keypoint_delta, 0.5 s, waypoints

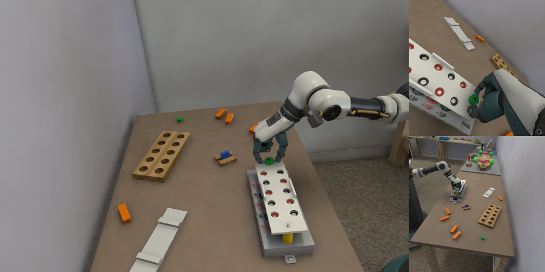R 123 571 725, 0 100 3, -100 0 -4, 18, tips 15 23 125, 15 70 125, 6 43 74, -10 40 65, -21 39 60. Base. Camera 667, -6 55 83, 99 10 0

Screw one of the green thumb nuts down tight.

R499500501477500521524501474t500506500i500493500m500500500r500500500l500500499 B499500500
